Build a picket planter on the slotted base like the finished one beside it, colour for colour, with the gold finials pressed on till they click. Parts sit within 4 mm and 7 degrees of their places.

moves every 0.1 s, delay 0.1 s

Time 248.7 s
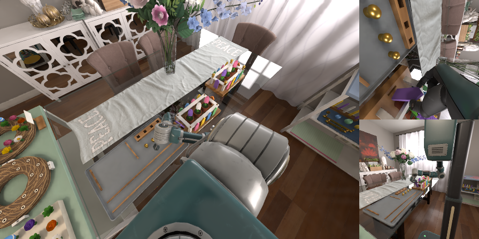C561 R493659339564568536436519575017t516524625i515568625m507545563r490542556l478541551e559625292 E454560

R495504496500500501500
R499499500496501505500
R505496505491501510500
R509494510488502513500
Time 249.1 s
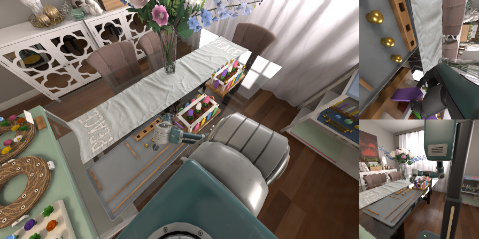C561 R492660339561572533436519574017t516524625i515568625m507545563r490542556l478541551e559625291 E454560

R510494512488502514500
R510495513488502514500
R510497511489502515500
R511498506494501514500
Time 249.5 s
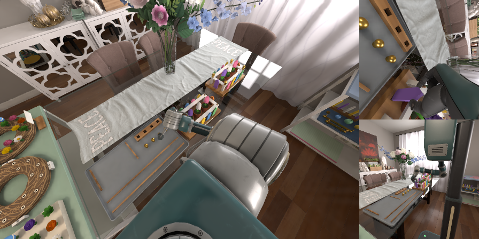C561 R495659344545587518434519573017t516524625i515568625m507545563r490542556l478541551e567620292 E454560

R512500499501500514500
R511503493507500512500
R509505490509500510500
R506506491507500507500e516492477
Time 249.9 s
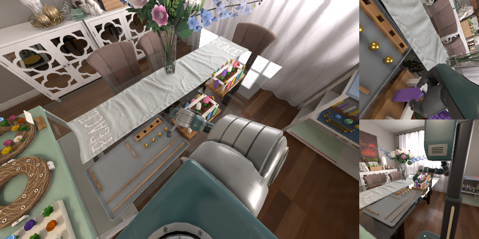C561 R499660343527594521432503573017t516524625i515568625m507545563r490542556l478541551e579614282 E454560

R504507494504500503500e510495487
R502507498502500501500
R500505499
hold
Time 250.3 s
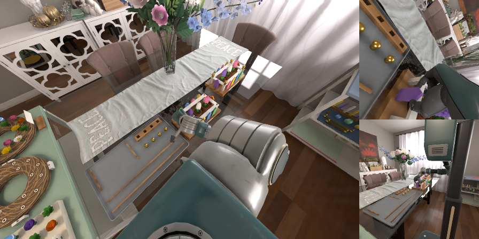C561 R501662342524594525432498573017t516524625i515568625m507545563r490542556l478541551e582613278 E454560

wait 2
R500501499
Rt501510498i501490498r500501500
Rt500503499i500497499
R500501499499500501500t500499500i500501500r500499500
Rt500499500r500499500
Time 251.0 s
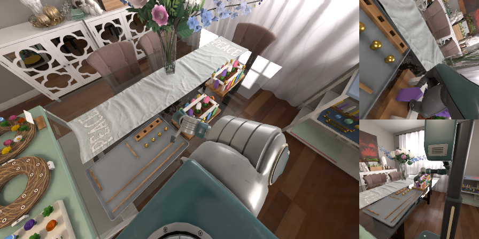C561 R501662342524594525432498573018t516524624i515569625m507545563r490543556l478541551e582613278 E454560

R500500500499500501500t500498500i500501500
R499499500499500501500t500497500i500502500
R499498500499500501500t500497500i500503500
R499490500499500501500t500499500m500500501r500500501l500500501
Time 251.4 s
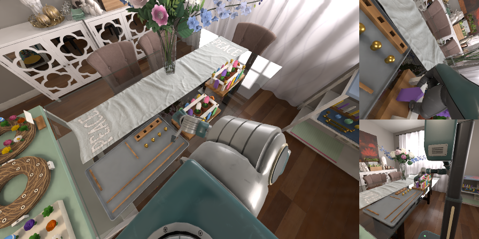C561 R501662342522595523432498573022t516521624i515571625m507545563r490542556l478541551e582612278 E454560

R499482501499499501500m500499505r500500503
R499479504499495500500t499501500m500499506r500499503l501498505
R498480506498493500500m500500506r500499506l500499503
R498487505498494500500m500500506
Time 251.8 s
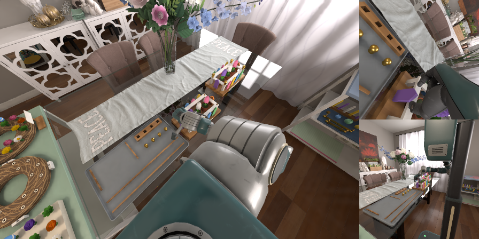C561 R501656343520595522429499570023t516520625i515573626m507544568r490541559l479540554e585608284 E454560

Rm500500505l500500502
Rm500500502r500500502
Rm500500502r500500502
Rl500500502
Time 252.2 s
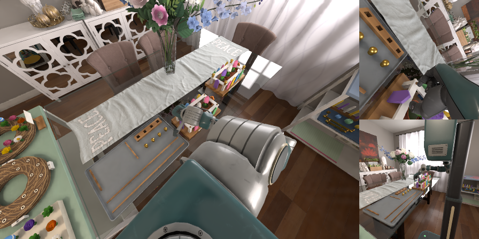C561 R500653344519596521426500567023t515521625i515573626m507544572r490540564l478540557e586607286 E454560

Rr500500502
hold
Rt500495501i501506501m499500507
Rt500484502i502516502m498507527l501499501
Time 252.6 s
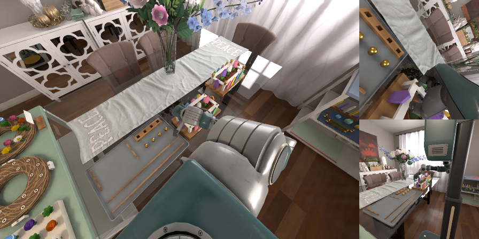C561 R500653344519596521426500567024t515520625i515574626m506543575r490540566l478540558e586607286 E454560

Rt500474500i505526500m497531545
Rt500473497i506523498m499555543
Rt500481497i507517497m500551526
Rm503536506
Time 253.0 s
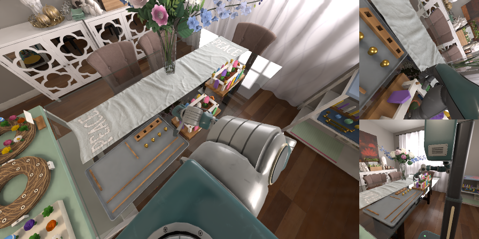C561 R500653344519596521426500567082t515494624i520600626m503582624r491540566l479539559e586607286 E454560

Rm502516499
hold
R499498500500499500500t500503501i500497501m501496500
R499492504499495501500t500509501i500491501m500488500
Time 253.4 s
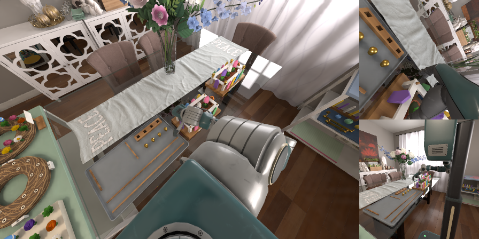C561 R500653344519596521426500567096t515488623i524605624m506605625r491540566l479539559e586607286 E454560

R496485509497491501500t500514501i500489501m500488500
R492479513496487501500t500513501i500488500m500488500
R485479515495484501500t500511500i500489500m500488500
R476485512494482502500t500512500i500489500m500488500
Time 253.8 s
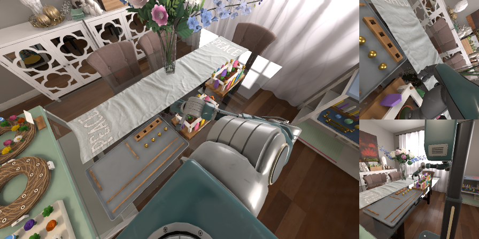C561 R497646349514597519415502553072t515503625i524590626m506589625r491540566l479539559e588597299 E454560

R470495509494481502500t500512500i500489500m500488500
R469506503494481502500t500511500i500489500m500488500
R471514497494481502500t500510500i500488500m500489500
R475521492494481502500t500509500i500495500m500495500
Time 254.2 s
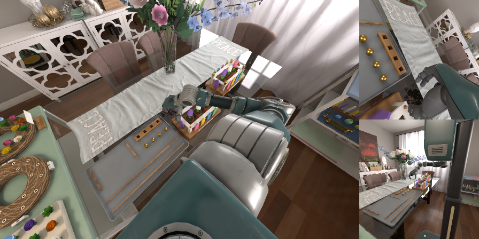C561 R485647350508599514404504528043t515517625i524576626m506574625r491540566l479539559e583592314 E454560

R479525489494481502500t500502500i500494500m500497500
R482527487494481502500t500503500
R486527486495482502500t500502499i500496499m500497499
R490526486495483502500t500501500i500499500m500499500
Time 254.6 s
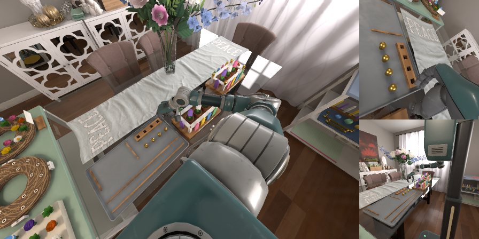C561 R477658346503600507400503501034t515522625i524571625m506571625r491540566l479539559e576595318 E454560

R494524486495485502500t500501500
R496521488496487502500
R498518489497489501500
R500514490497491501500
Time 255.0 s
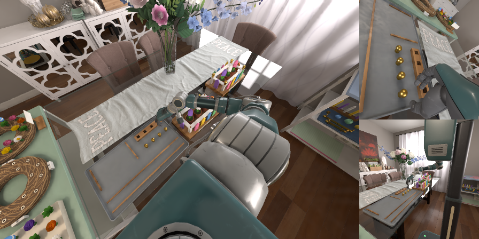C561 R475668341500600502402500481033t515522624i524571626m506571625r491540566l479539559e572599319 E454560

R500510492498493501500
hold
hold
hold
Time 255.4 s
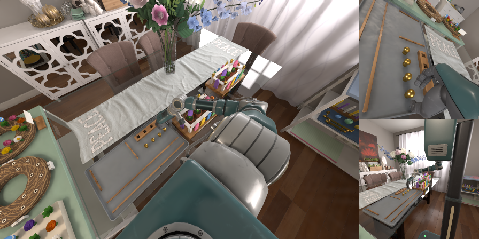C561 R475670339499600500403499475033t515523624i524571626m506571625r491540566l479539559e571600319 E454560

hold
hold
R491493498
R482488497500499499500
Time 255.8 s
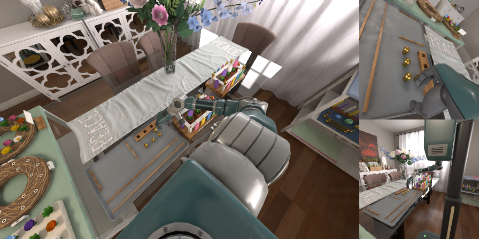C561 R474670339499600500403499476033t515523624i524571626m506571625r491540566l479539559e570601319 E454560

R473490495
R470498495
R475506495
R484510497
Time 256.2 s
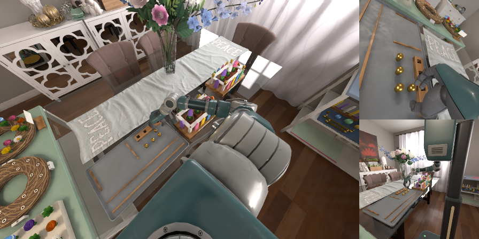C561 R463668338500600499403500475033t515523624i524571626m506571625r491540566l479539559e561606320 E454560

R493508497
hold
hold
hold
R497509498
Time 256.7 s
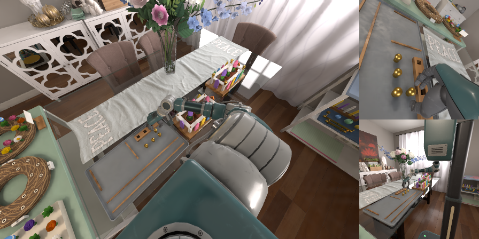C561 R461670337500600499403500475033t515523624i524571626m506571625r491540566l479539559e559608320 E454560

R494518497
R493520497
R494515498
R497509498
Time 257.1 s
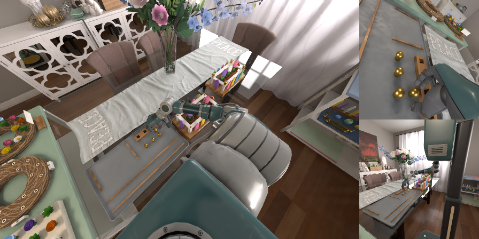C561 R459677337500600499403500475033t515523624i524571626m506571625r491540566l479539559e556611318 E454560

R499503498
hold
hold
Rt500505500i500494500m500496500
hold
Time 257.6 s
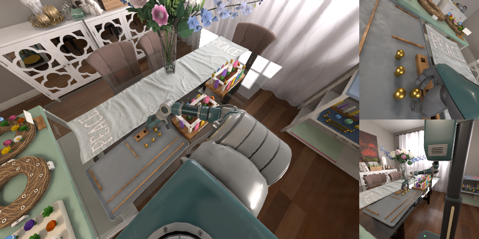C561 R458679337500600499403500475033t515523624i524571626m506570625r491540566l479539559e555612318 E454560

Rt500505500i500494500m500495500
Rt500505500i500494500m500495500
Rt500505500i500494500m500495500
Ri500493500m500495500
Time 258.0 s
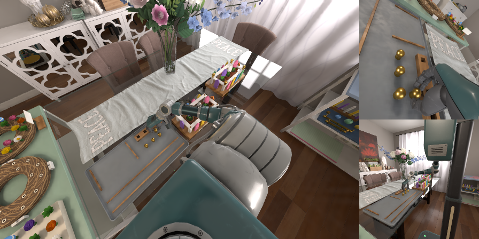C561 R458679337500600499403500475020t515529625i524563626m506564625r491540566l479539559e555612317 E454560

Rt500501499i500497499m500499500
Rt501507498i499496498m500498499r500500499
Rt501514496i499495498m500496498r500500497l500500498
Rt502517495i498493497m500495497l501500497
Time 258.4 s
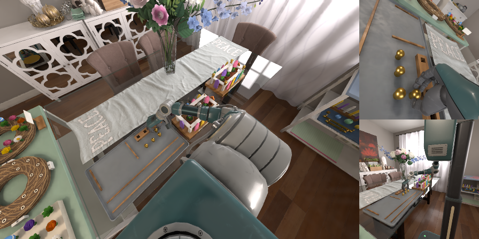C561 R458679337500600500403500475019t515528625i524561626m506562625r491540566l479539559e555612318 E454560

R500493499r500500497
R500481500i498491497m500494497r499500497l501501497
R503474510t501514496
R510475525r500500497l500500498
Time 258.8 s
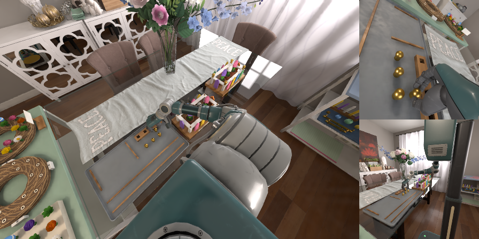C561 R459674337500600500403500475017t515531624i524562625m506562625r490540562l479539555e557610319 E454560

R520479537500501500500r500501497l500500498
R530481541
R536481539500501500500r500501497l500501498
R540482537
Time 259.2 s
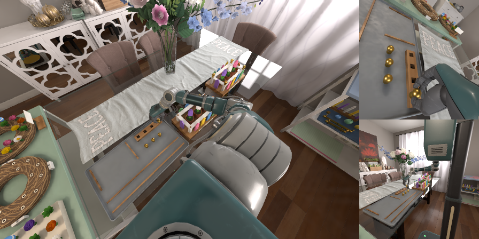C561 R468665353500600500403500476017t515530624i524561626m506562625r490541559l479540553e563601324 E454560

R541484535
R542484534500501500500t502514496r499501499l500501499
R543485533
R544486533
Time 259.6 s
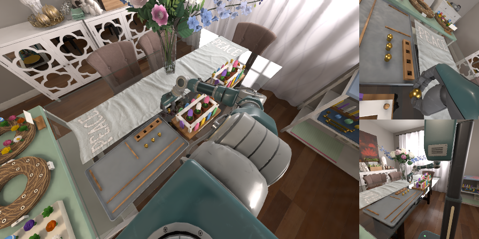C561 R485659368499600499403499477017t515530624i524561626m506562625r490542557l478541552e570592326 E454560

R544486532r500501499l500501499
R545486531500501499500
R546488530
R547489530
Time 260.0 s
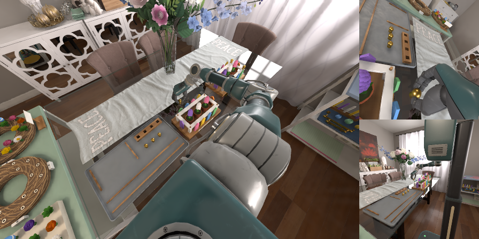C561 R501654380500600499403500477017t515530624i524561626m506562625r490542556l478542551e573587326 E454560

R547489528500501500500
R547490527
R546493523
R544495520
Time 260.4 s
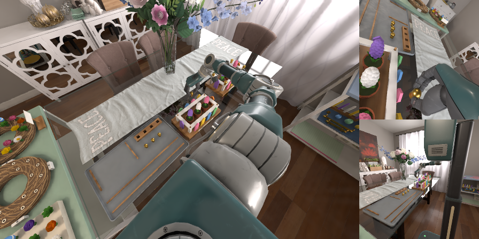C561 R521650392500600499402499479017t515530624i524561626m506562625r490543556l478542551e574584328 E454560

R540498514500501499500
R535502508
R527507502
R518511496
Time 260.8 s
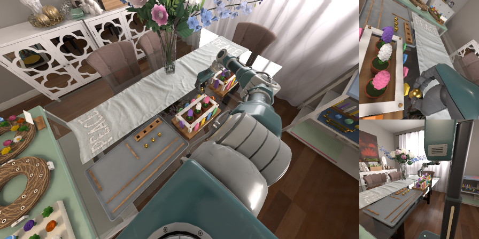C561 R539650400500600499402500480017t515530624i524561626m506562625r490543556l478542551e571583330 E454560

R509511494
R503505495501500499500
R500500498
hold
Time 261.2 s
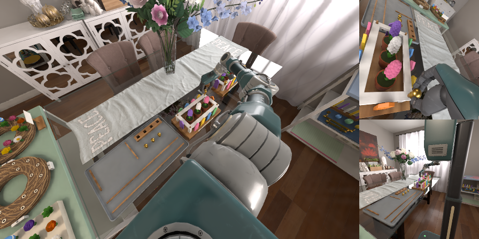C561 R543654399501600499402500479017t515530624i524561626m506562625r490543556l478542551e571584330 E454560

hold
R501499496501500503500
R502500495501500506500
R502501495501500505500
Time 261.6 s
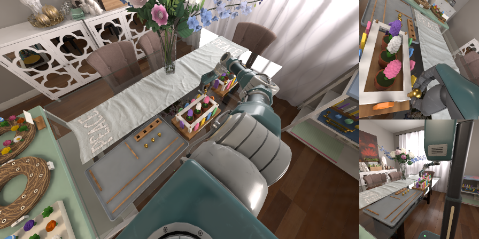C561 R543654399498600500402498479017t515530624i524561626m506562625r490543556l478542551e572584329 E454560

R500501497
R499502498
R499503498
R500504497
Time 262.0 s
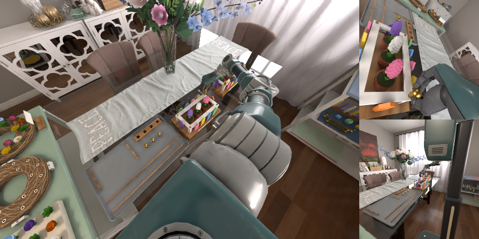C561 R543655399495600501402495479017t515530624i524561626m506562625r490543556l478542551e571585329 E454560

R500504497
hold
R500500498
hold
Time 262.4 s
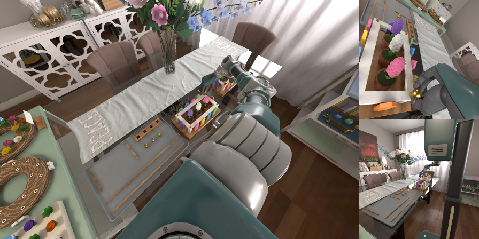C561 R543657398495600501402495479017t515530624i524561626m506562625r490543556l478542551e570586329 E454560

hold
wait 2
R499498496
R499497496
hold
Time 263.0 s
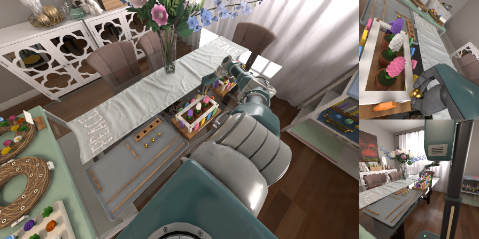C561 R543657398495600501402495479017t515530624i524561626m506562625r490543556l478542551e571586329 E454560

R500498497
R500499497
hold
R500500497t501507498i500495499m500497499
R500501497t500499500i500499500m500499500
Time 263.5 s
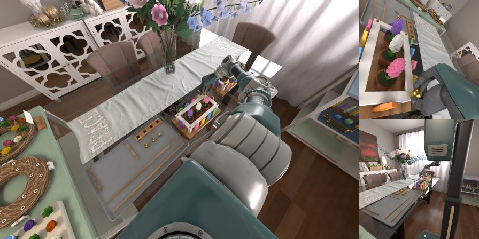C561 R543656398495600501402495479017t515530624i524561626m506562625r490543556l478542551e571586329 E454560

Ri500501500m500501500
R500498498t500499500i499502500m500502500
R501493498t500499500i499503500m500503500
R502487498t500498500i500503500m500503500e504491502
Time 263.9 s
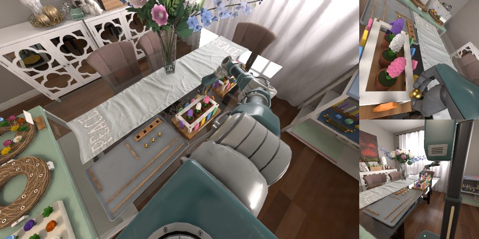C561 R543657398495600501402495479021t515528624i524563626m507564625r490543556l478542551e571586329 E454560

R506486499t500496500i500504500m500504500
R511488500t500497500i500505500r500500503l500499503
R512494500r500499504
R509498499r500498507l501498506
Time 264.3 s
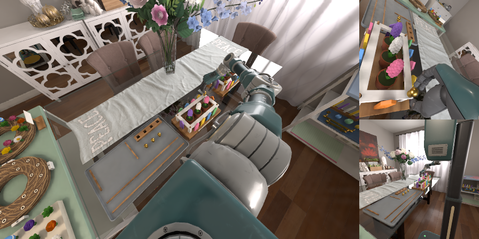C561 R546652399495600501402495479028t515525624i524568626m507568625r490542557l478541552e572582329 E454560

R505504498i500500499l501499503
R502508498r500500504
R500510497r500500502l500500502
R500513496r500500502
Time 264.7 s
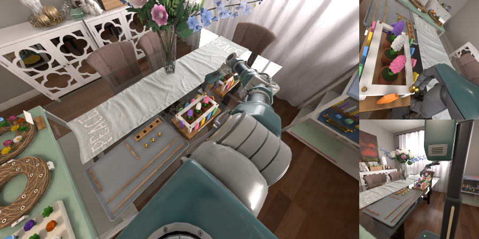C561 R548653400494600501402494479029t515525624i523568625m507568624r490541563l478540556e570584331 E454560

R501515497i500501501m500502501
Rr500500502l500500501
R501510497i501502502m500503502
R500505497m500504502
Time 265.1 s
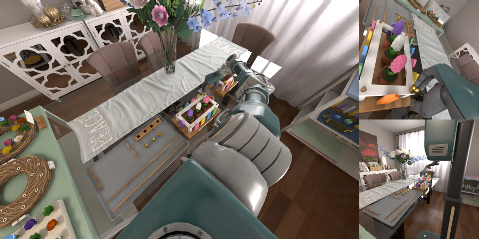C560 R548654401493600501402493479028t515525624i523568624m506567624r490541565l478540558e569584333 E454560

R500499498i501502502m500504502l501499501
R499495498m500503502
R495494496i500501501
R488495494m500499500
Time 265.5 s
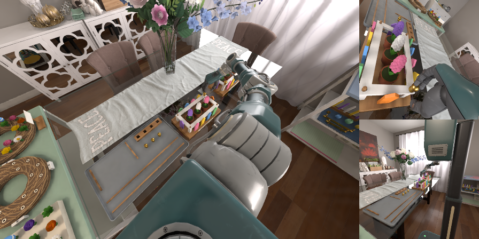C561 R548653399494600500402495479031t515525624i524570626m506571626r490541566l479539559e571583330 E454560

R485500493i499499499m500498499
R488506494
R493511496
R497512497
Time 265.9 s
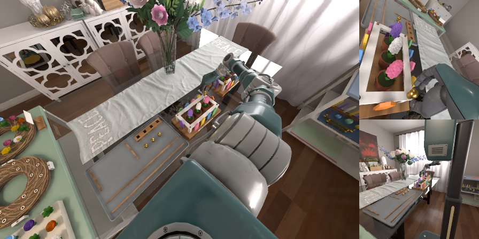C561 R543654398495600501402495479030t515525624i523569626m506569626r490541566l479539559e572585329 E454560

R499508497
R500503497
hold
hold
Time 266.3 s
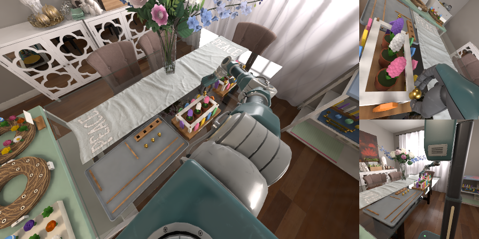C561 R543657398495600501402495479030t515525624i523569625m506569626r490541566l479539559e570586329 E454560

hold
Rt500505500i500495500m500494500
hold
Ri500495500m500494500
Rt500504500i500495500m500494500
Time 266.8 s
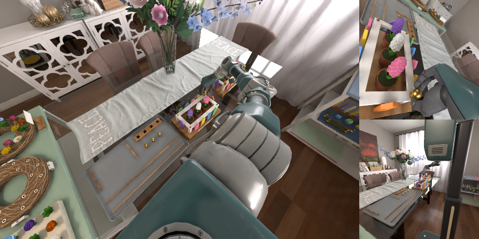C561 R543657398495600501402495479021t515528624i523564625m506564626r490541566l479539559e570586329 E454560

Rt500499500i500495500m500499500
Ri500495500m500500499
Rt500502500i500499500m500497499
Rt501509498i500498499m500494498r500500499
